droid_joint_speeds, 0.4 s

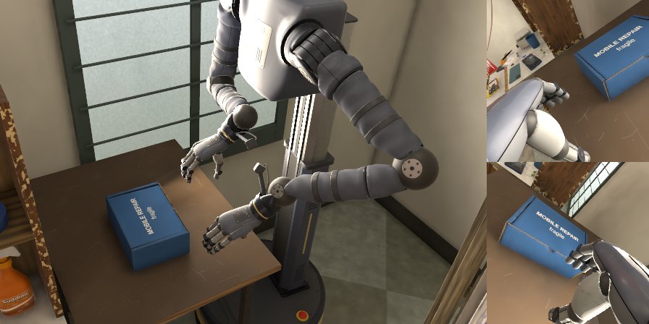R joints 4 12 -79 116 -38 -95 74, 282 37 144, 14 0 -99, 99 -4 14, 74, tips 15 2 124, 21 92 125, 4 91 125, -13 92 122, -28 94 108. L joints -38 64 -16 126 -5 -29 73, 312 276 129, 7 -22 -97, -99 6 -9, 88, tips 15 5 125, 21 -98 126, 4 -98 125, -12 -98 121, -28 -99 105. Torso joints 888. Base. Camera 711 1093 1086, -37 -70 -61, -90 42 7

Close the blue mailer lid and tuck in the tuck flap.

done
